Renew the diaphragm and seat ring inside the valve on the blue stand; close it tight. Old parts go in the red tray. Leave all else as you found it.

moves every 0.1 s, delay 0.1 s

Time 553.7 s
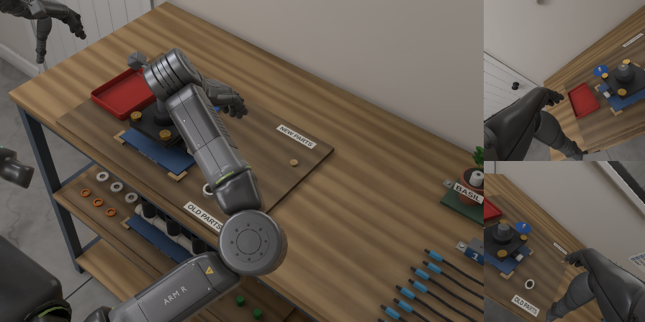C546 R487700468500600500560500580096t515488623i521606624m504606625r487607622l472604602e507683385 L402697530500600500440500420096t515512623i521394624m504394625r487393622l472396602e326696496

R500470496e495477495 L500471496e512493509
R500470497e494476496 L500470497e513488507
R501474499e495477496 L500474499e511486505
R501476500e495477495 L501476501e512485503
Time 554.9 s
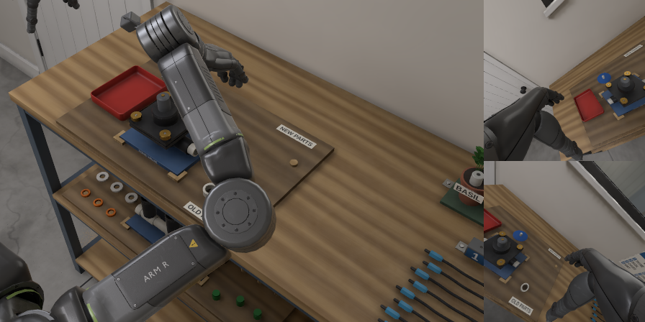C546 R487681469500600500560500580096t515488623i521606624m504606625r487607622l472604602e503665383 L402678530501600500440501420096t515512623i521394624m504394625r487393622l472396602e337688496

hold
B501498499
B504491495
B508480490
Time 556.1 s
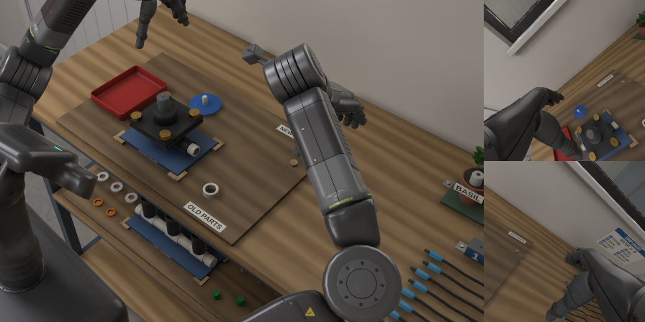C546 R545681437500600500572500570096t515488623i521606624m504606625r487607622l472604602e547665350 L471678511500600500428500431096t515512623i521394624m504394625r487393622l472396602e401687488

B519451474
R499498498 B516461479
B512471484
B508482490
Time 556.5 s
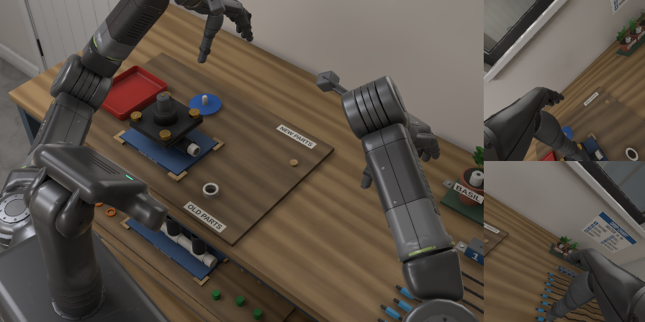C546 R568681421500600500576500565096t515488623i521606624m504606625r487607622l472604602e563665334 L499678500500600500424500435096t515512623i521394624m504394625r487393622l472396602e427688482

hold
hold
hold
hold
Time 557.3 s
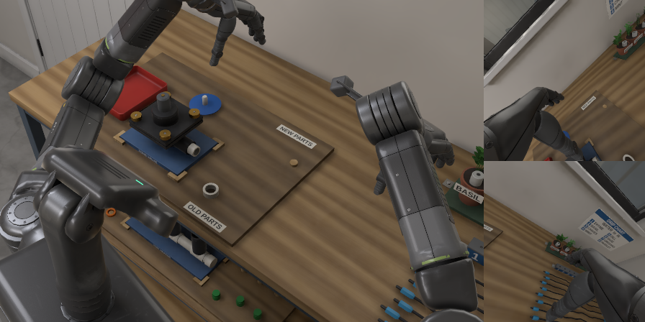C546 R569681420500600500577500564096t515488623i521606624m504606625r487607622l472604602e564665333 L501678499500600500423500436096t515512623i521394624m504394625r487393622l472396602e430688481

hold
E505500
R501499499 L501499499 E524499
E555497
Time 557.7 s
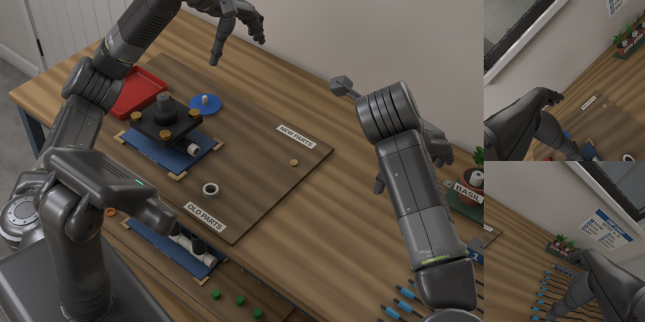C546 R569681420500600500577500564096t515488623i521606624m504606625r487607622l472604602e564665333 L500678499500600500423500436096t515512623i521394624m504394625r487393622l472396602e429688481

E588494
E612493
E618493
E603494
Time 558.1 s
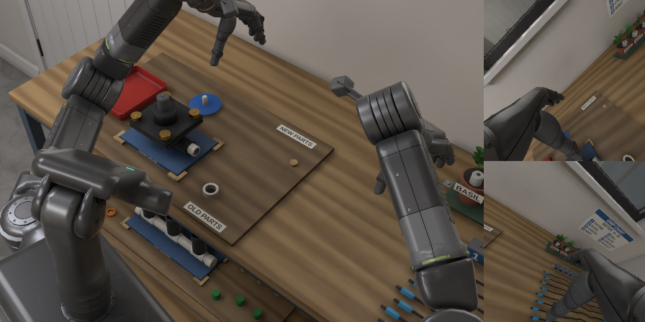C546 R569681420500600500577500564096t515488623i521606624m504606625r487607622l472604602e564665333 L500678500500600500423500436096t515512623i521394624m504394625r487393622l472396602e430688481

E571496
hold
hold
hold
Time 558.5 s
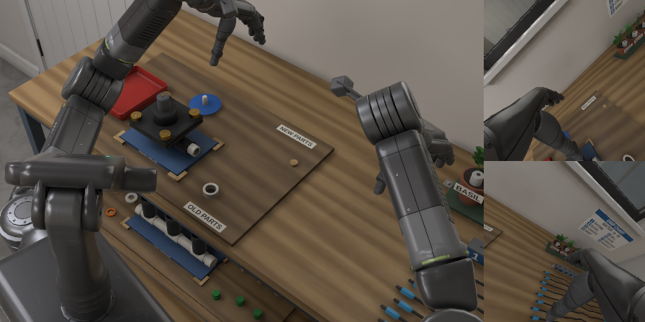C546 R569681420500600500577500564096t515488623i521606624m504606625r487607622l472604602e564665333 L500678499500600500423500436096t515512623i521394624m504394625r487393622l472396602e430688481

hold
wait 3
Lm500503500
Li498500500m500520498r500513502l500503502
Li496500500m500547483r500546492l502524507
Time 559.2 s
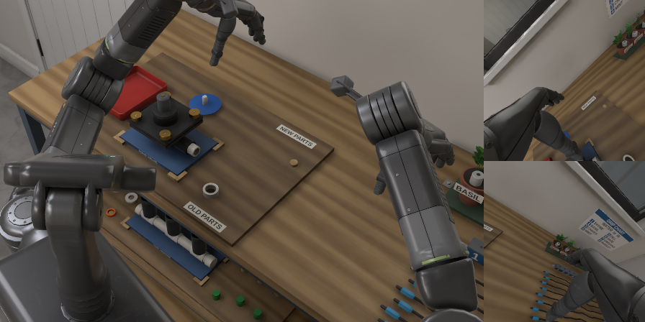C546 R569681420500600500577500564096t515488623i521606624m504606625r487607622l472604602e564665333 L500678499500600500423500436096t515512623i521394624m504401625r488396622l472396603e430688481

Li495500500m502555459r502561468l506556494
Lm502538455r503548450l507560465
Li498500500m502514468r502520455l504536454
Ll501508468
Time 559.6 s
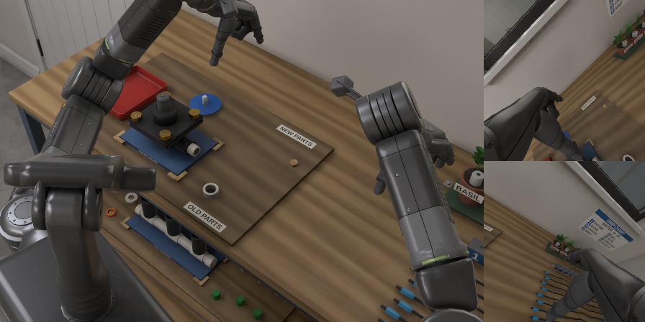C546 R569681420500600500577500564096t515488623i521606624m504606625r487607622l472604602e564665333 L500678499500600500423500436072t515512623i516396624m506455582r490460582l478460583e430688481

Lr500500492l500499486
Lt500499500i500501500r500499498l501499494
L493506503500503500500t500494502i500507502l501500497e487501502
L484516510500506500500t500489501i500512501e472507503
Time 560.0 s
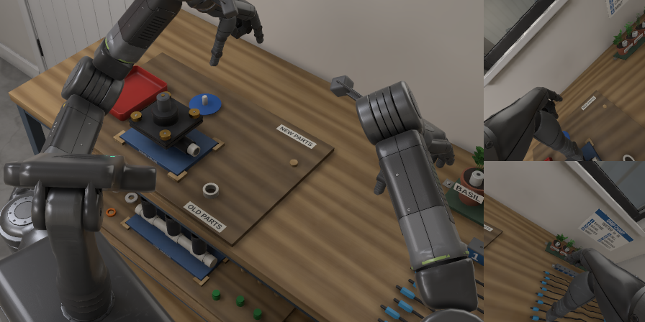C546 R569681420500600500577500564096t515488623i521606624m504606625r487607622l472604602e564665333 L500678499500600500423500436071t515511623i515396624m506456574r490460567l479461560e430688481

L473528519500510500500t500485501i500515501e459518503
L466533524500512499500i500511500
L463539527500514500500t500490500i500511500
L463539527500514500500t500488500i500512500
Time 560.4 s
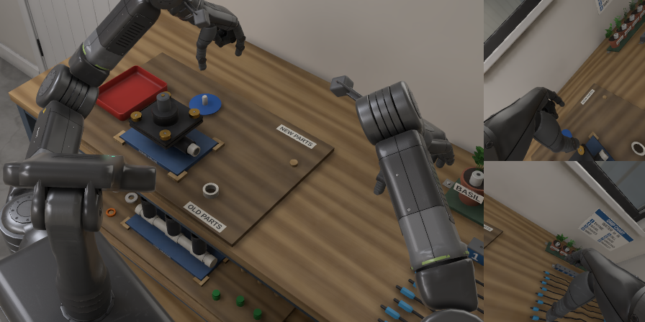C546 R569681420500600500577500564096t515488623i521606624m504606625r487607622l472604602e564665333 L490690507500600500415500447047t515496625i515412626m506456574r490460566l479461560e416693482

L464539526500514500500t500488500i500511500
L463539526500514500500t500490500i500512500
L463539526500514500500t500491500i500507500
L463540527500515500500t500491500i500506500
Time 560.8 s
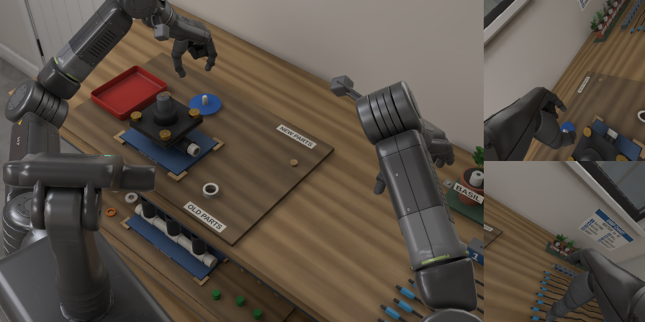C546 R569681420500600500577500564096t515488623i521606624m504606625r487607622l472604602e565665333 L473708520500600500405500467025t515481625i516428626m506456574r490460566l479461560e396702478

L464539526500514500500t500493499i500510498m500500499r500500499l500500499
L464539526501514500500t500500499i500501500m500501500l500500499
L468534523501513500500t500499500i500501500m500500501l501500500
L475526518501510500500t501480494i502518494m500500499r500500498l500500499
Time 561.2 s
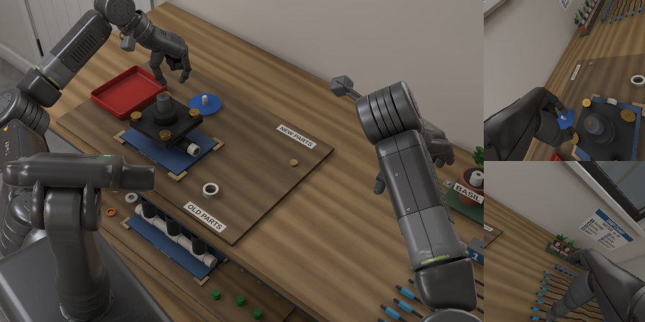C546 R569681420500600500577500564096t515488623i521606624m504606625r487607622l472604602e565665333 L459724531500600500401500486017t515477624i516433625m506457574r490460566l479461559e389704476

L484516510500506500500t500498500i499500500m500499500r500500501l500500501
L493506503r500500501
Lm500500501
hold
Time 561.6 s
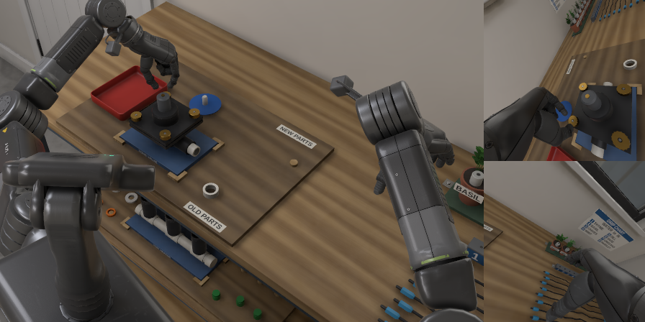C546 R569681420500600500577500564096t515488623i521606624m504606625r487607622l472604602e565665333 L455728534501600500400501491013t515472624i515435625m506456574r490460566l478461560e389705475

hold
Li500499500
hold
L500497498
hold
L500497498
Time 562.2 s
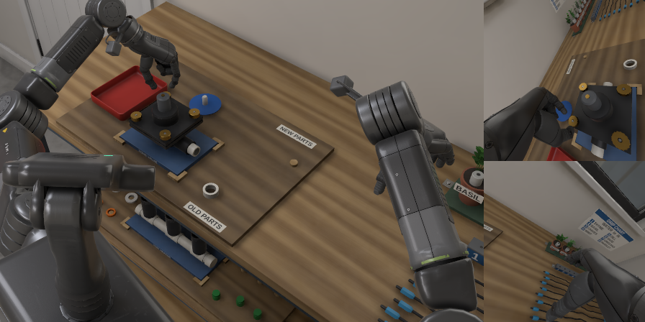C546 R569681420500600500577500564096t515488623i521606624m504606625r487607622l472604602e565665333 L455728533500600500400500491016t515475624i515433625m506456575r490460566l478461560e389705475

hold
hold
L501507504501501501500
L501515509
L501519508
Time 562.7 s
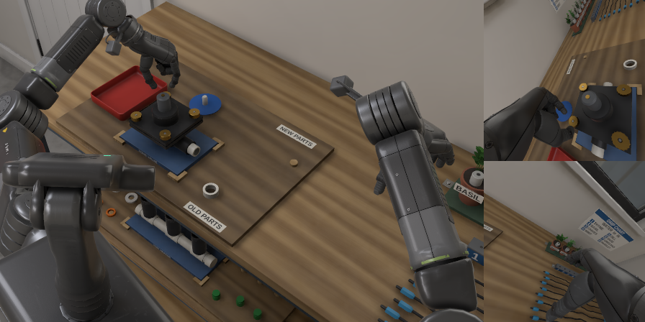C546 R569681420500600500577500564096t515488623i521606624m504606625r487607622l472604602e565665333 L455728534500600500400500491016t515475624i515432625m506456575r490460566l478461560e389705476

L501516504
L507509504500500500500
L513502504
L511499495
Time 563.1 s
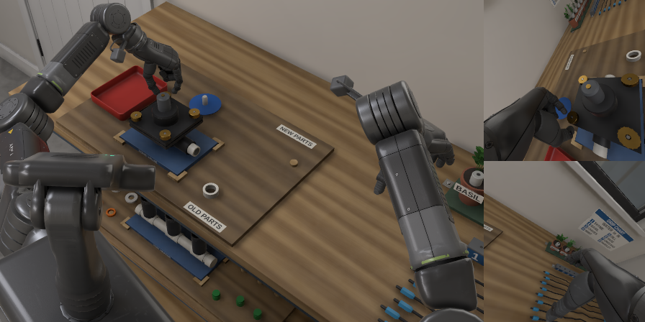C546 R569681420500600500577500564096t515488623i521606624m504606625r487607622l472604602e565665333 L457735538500600500400500492016t515475624i515432625m506456575r490460566l478461560e394708477

L504498483
L502498475
L503498472t506497500
L491498478t508493500
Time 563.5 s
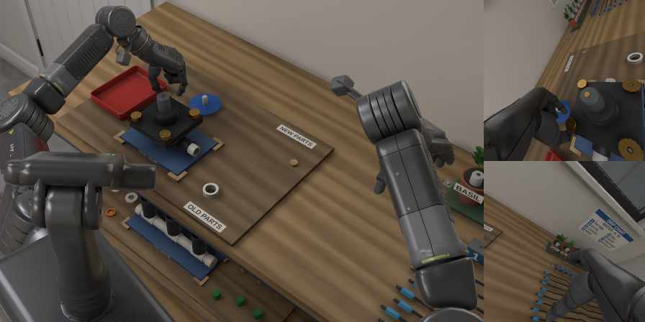C546 R569681421500600500577500564096t515488623i521606624m504606625r487607622l472604602e565665333 L459736533499600500400499492022t509481624i515432625m506456575r490460566l478461560e388707475

L476498489t506490500
L476498506t501497500
L488499517t499500500
L496499524t498502500
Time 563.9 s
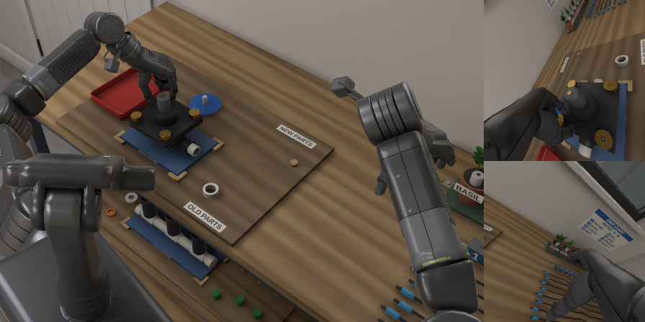C546 R569681420500600500577500564096t515488623i521606624m504606625r487607622l472604602e565665333 L453735530500600500400500492014t517472624i516432625m506456575r490460566l478461560e384706473

L495499527
L508500519i499508499
L524499507i500508499
L524497490i500502500
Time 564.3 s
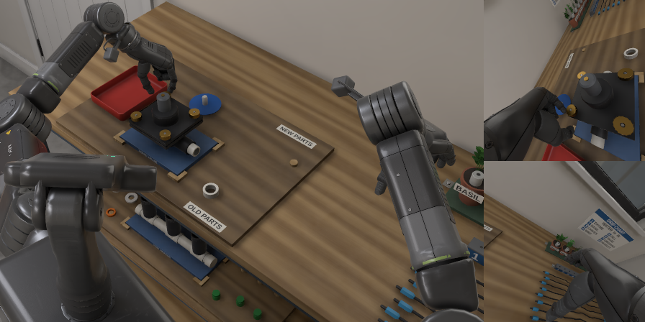C546 R569681421500600500577500564096t515488623i521606624m504606625r487607622l472604602e565665333 L454736539500600500400500492016t515474624i515432625m506456574r490460566l478461560e394708477

L512496479
L504497473i500499500
L503498473t505498500
L491498479t508493500
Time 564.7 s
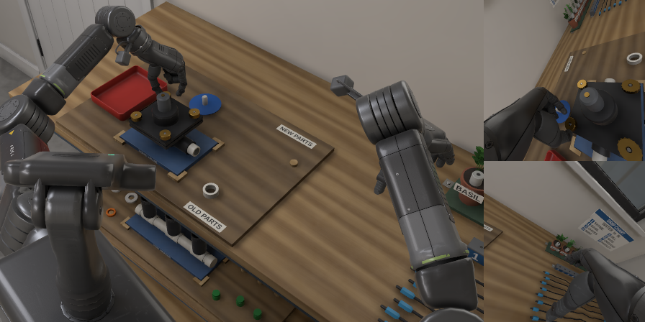C546 R569681420500600500577500564096t515488623i521606624m504606625r487607622l472604602e565665333 L459735532499600501400499492022t510481625i515432625m506456574r490460566l478461560e388708475

L476498490t506491499
L477498506t501497499
L488499518t499500500
L496499524
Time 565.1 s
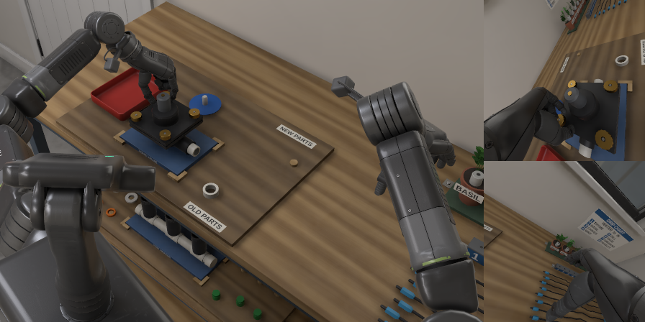C546 R569681420500600500577500564096t515488623i521606624m504606625r487607622l472604602e565665333 L453735529499600501400500492014t517473624i515432625m506456574r490460566l478461560e382705472

L495499526
L508500518i499508499
L524499506i500508499
L524498491i500502500
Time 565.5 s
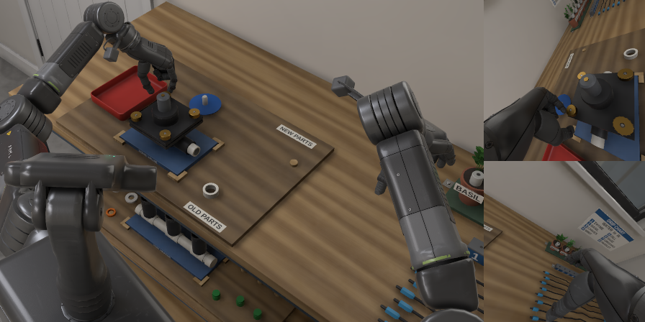C546 R569681421500600500577500564096t515488623i521606624m504606625r487607622l472604602e565665333 L454735539500600500400500492015t515474625i515432625m506457574r490460566l478461560e394709477

L512497480e488498496
L504497474i500499500
L503498472
L491498478t508494499
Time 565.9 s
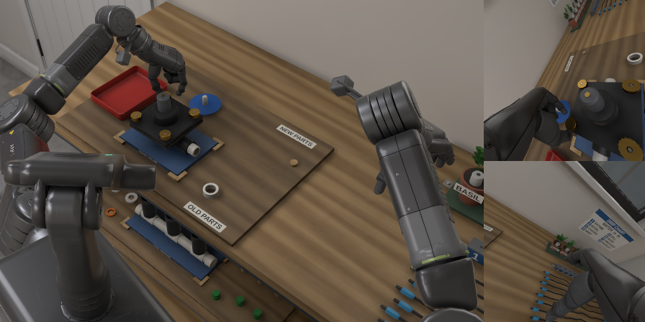C546 R569681420500600500577500564096t515488623i521606624m504606625r487607622l472604602e565665333 L459735532499600501400499492022t510481625i515433625m506456574r490460566l478461560e388708475

L476498490t506491499
L477498506t501498499
L488499518t499500500
L496499524
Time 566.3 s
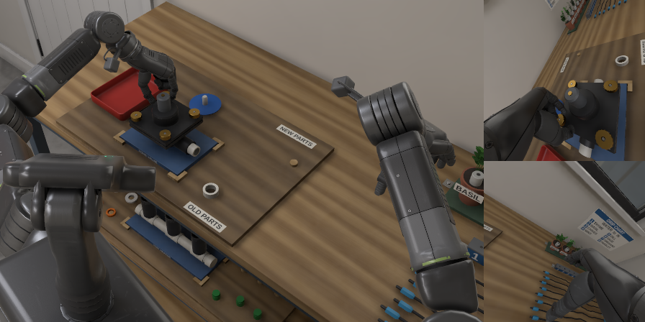C546 R569681420500600500577500564096t515488623i521606624m504606625r487607622l472604602e565665333 L453735529499600501400500492014t517473624i515432625m506456574r490460566l478461560e382705472

L495499527
L508500518i499508499
L524499506i500508499
L524497491i500502500
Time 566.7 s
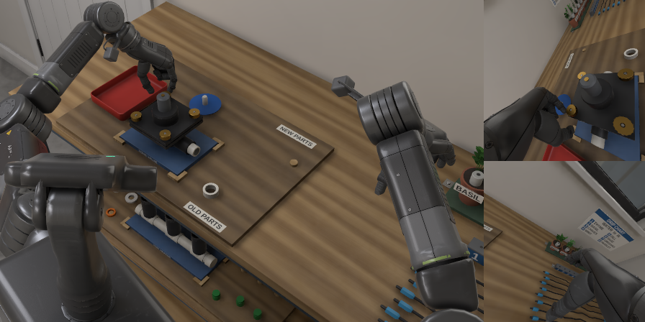C546 R569681421500600500577500564096t515488623i521606624m504606625r487607622l472604602e565665333 L454735539500600500400500492015t515474624i515432625m506457574r490460566l478461560e394708477

L512497480
L504498474i500499500
L503498472
L491498479t508493500
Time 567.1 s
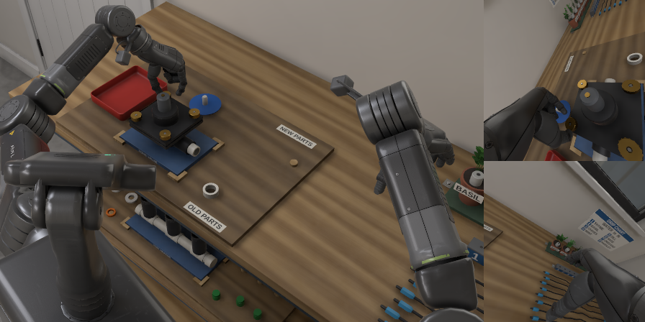C546 R569681420500600500577500564096t515488623i521606624m504606625r487607622l472604602e565665333 L459735534499600501400499491021t509480624i515433625m506456574r490460566l478461560e390708476

L476498490t506491499
L476498506t501498500
L489499517
L496499523t498501500
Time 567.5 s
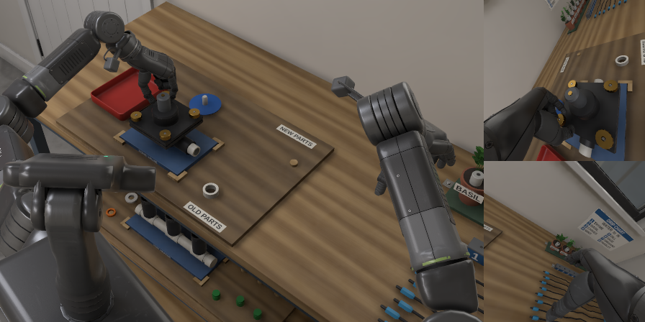C546 R569681420500600500577500564096t515488623i521606624m504606625r487607622l472604602e565665333 L453735530500600500400500492015t517473624i516431625m506456575r490460566l478461560e384707473

L492499526
L492500518i499508499
L495499506i501509499
Li500502500
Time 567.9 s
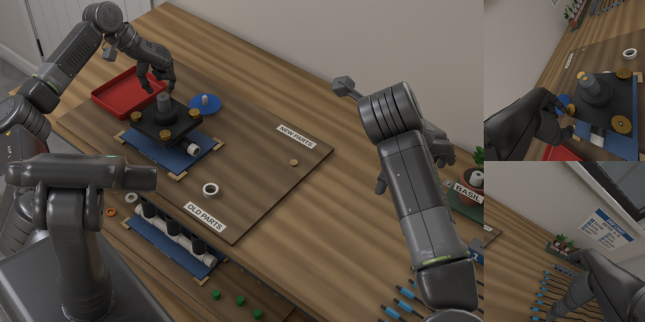C546 R569681421500600500577500564096t515488623i521606624m504606625r487607622l472604602e565665333 L451735538500600500400500492015t515474624i515432625m506456574r490460566l478461560e390708475

hold
Li500499500
hold
hold
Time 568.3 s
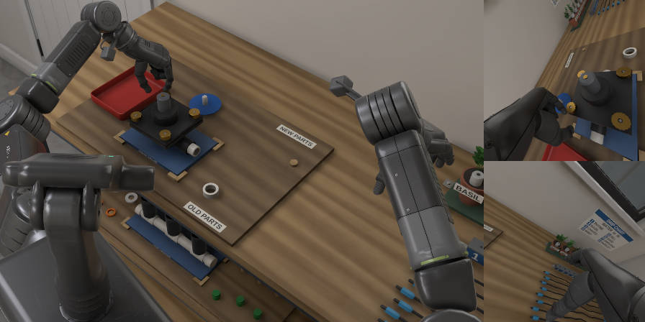C546 R569681420500600500577500564096t515488623i521606624m504606625r487607622l472604602e565665333 L451735538500600500400500492015t515474624i515433625m506456574r490460566l478461560e390708475

L500499499
hold
hold
hold
L517498500
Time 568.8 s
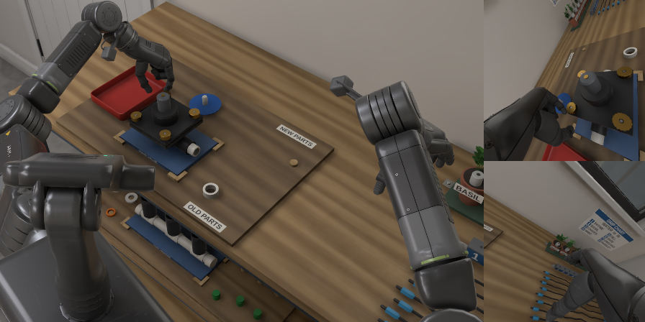C546 R569681420500600500577500564096t515488623i521606624m504606625r487607622l472604602e565665333 L451735538500600500400500492015t515474624i515433625m506456575r490460566l478461560e390708475

L531498500
L527499491
L511499481
L502498474t501500500
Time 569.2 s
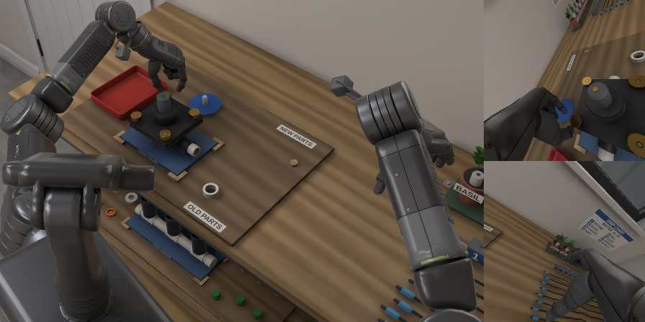C546 R569681420500600500577500564096t515488623i521606624m504606625r487607622l472604602e565665333 L459735538499600500400499492015t514474624i515433625m506456575r490460566l478461560e396709477

L502498472
L490498477t511495500
L476498488t510490500
L477498505t503496500
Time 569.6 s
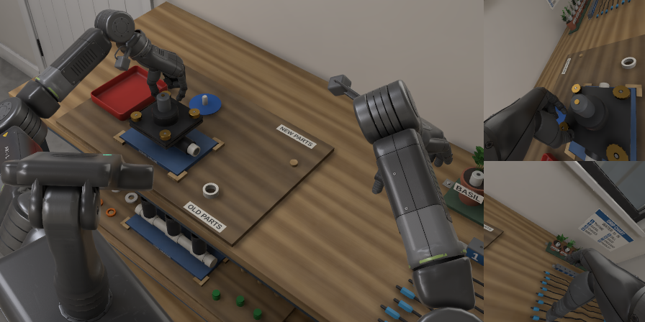C546 R569681420500600500577500564096t515488623i521606624m504606625r487607622l472604602e565665333 L458735529500600500400500492018t514477625i515433625m506456575r490460566l478461560e387708474

L489499518t499499500e508500503
L496499524
L495499526t498501500
L508500518i499507499
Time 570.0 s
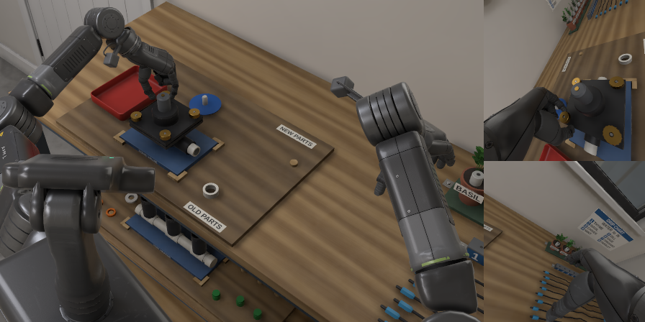C546 R569681420500600500577500564096t515488623i521606624m504606625r487607622l472604602e565665333 L453735535500600500400500492017t516473624i515426626m506456575r490460566l478461560e389708475

L524498506i500507499
L524497490i500501500
L512497479
L504498474
